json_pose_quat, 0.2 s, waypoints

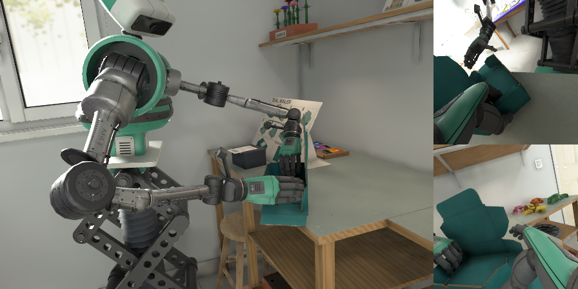R 409 -143 73, 54 72 -45, 84 -50 20, 96, tips 15 -25 115, 21 119 115, 4 119 117, -13 119 114, -28 116 93. L 508 82 28, -1 -1 -100, 48 88 -2, 3, tips 17 -39 122, 20 -58 124, 3 -56 123, -13 -56 122, -28 -58 109. Base. Camera 180 -1002 422, 7 97 -23, 99 -9 -9
{"right": {"position": [0.409, -0.143, 0.073], "rotation": [0.180, -0.711, -0.466, -0.495], "gripper": 0.096, "thumb": [0.015, -0.025, 0.115], "index": [0.021, 0.119, 0.115], "middle": [0.004, 0.119, 0.117], "ring": [-0.013, 0.119, 0.114], "little": [-0.028, 0.116, 0.093]}, "left": {"position": [0.508, 0.082, 0.028], "rotation": [0.004, -0.249, -0.968, 0.009], "gripper": 0.003, "thumb": [0.017, -0.039, 0.122], "index": [0.020, -0.058, 0.124], "middle": [0.003, -0.056, 0.123], "ring": [-0.013, -0.056, 0.122], "little": [-0.028, -0.058, 0.109]}, "base": [0.000, 0.000, 0.000]}

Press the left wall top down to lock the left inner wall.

{"right": {"position": [0.404, -0.101, 0.083], "rotation": [0.128, -0.709, -0.473, -0.507], "thumb": [0.015, -0.022, 0.117], "index": [0.021, 0.115, 0.118], "middle": [0.004, 0.115, 0.120], "ring": [-0.013, 0.115, 0.117], "little": [-0.028, 0.112, 0.097]}, "left": {"position": [0.508, 0.083, 0.028], "rotation": [0.004, -0.248, -0.969, 0.007], "gripper": 0.000, "thumb": [0.015, -0.055, 0.116], "index": [0.021, -0.046, 0.120], "middle": [0.005, -0.046, 0.118], "ring": [-0.013, -0.057, 0.122], "little": [-0.028, -0.059, 0.109]}}
